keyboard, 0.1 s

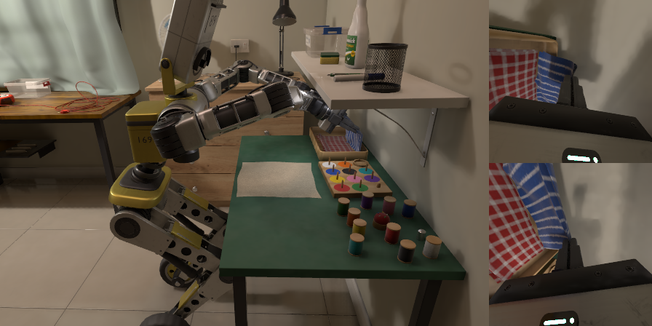R 390 381 1100, 86 50 -5, 50 -86 -3, 2. L 400 383 1289, 86 50 -5, 50 -87 -3, 2. Base. Camera 1212, -1 42 91, 100 3 0

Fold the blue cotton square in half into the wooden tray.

R> a6 f2 j2 x2 L> a6 f2 j2 x2
